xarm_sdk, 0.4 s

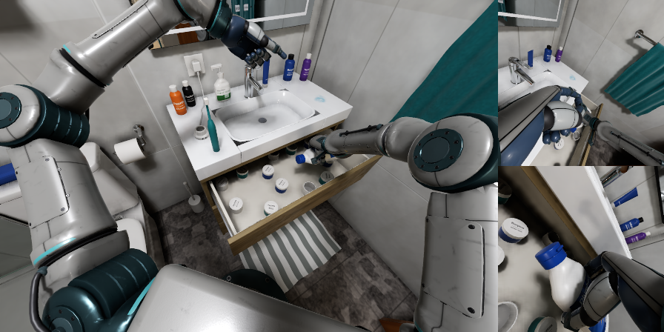R 690 -135 768, 22 -26 -94, 82 57 3, 73, tips 16 2 123, 21 91 122, 5 89 123, -13 86 119, -28 85 105. L 576 79 1163, -25 -83 -50, -95 10 31, 0, tips 33 -78 95, 29 -111 115, 5 -29 74, -8 -26 68, -19 -28 64. Camera 123 21 1323, 60 17 -79, 27 -96 0
right.set_servo_cartesian([690.2, -134.9, 768.1, 178.0, 19.6, 124.2])
right.set_gripper_position(668)
right.move_thumb(15.8, 1.8, 123.0)
right.move_index(20.9, 90.6, 122.5)
right.move_middle(4.6, 89.4, 123.1)
right.move_ring(-13.0, 86.1, 119.4)
right.move_little(-28.0, 85.4, 105.5)
left.set_servo_cartesian([576.3, 79.4, 1162.5, 148.3, -53.8, -69.5])
left.set_gripper_position(0)
left.move_thumb(32.9, -78.4, 94.7)
left.move_index(28.8, -110.6, 115.1)
left.move_middle(5.4, -29.1, 74.5)
left.move_ring(-8.0, -26.2, 68.4)
left.move_little(-19.0, -28.4, 64.4)

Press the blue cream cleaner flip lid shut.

right.set_servo_cartesian([713.4, -120.2, 682.7, 178.1, 19.9, 124.2])
right.set_gripper_position(532)
right.move_thumb(14.5, 41.8, 115.0)
right.move_index(21.1, 70.5, 123.5)
right.move_middle(4.1, 76.2, 121.1)
right.move_ring(-12.4, 80.8, 119.3)
right.move_little(-28.0, 85.5, 105.8)
left.set_servo_cartesian([575.8, 79.2, 1162.7, 148.3, -53.9, -69.5])
left.move_index(28.1, -110.4, 115.2)
left.move_middle(5.5, -28.9, 75.1)
left.move_ring(-8.2, -26.2, 68.4)
left.move_little(-18.4, -28.7, 63.9)
